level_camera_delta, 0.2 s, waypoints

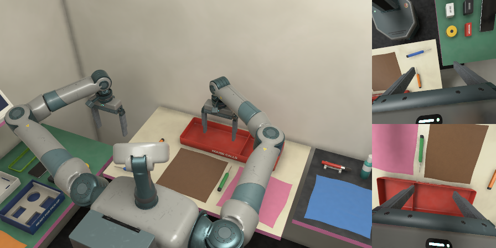R 101 1184 1320, 0 100 -1, -90 1 44, 128. L -379 1130 1314, 0 100 -1, -90 0 44, 128. Base. Camera 1329, -3 65 76, 100 4 0

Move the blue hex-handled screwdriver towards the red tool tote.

R500498497501500500500 L500498497500500500500 B501500501
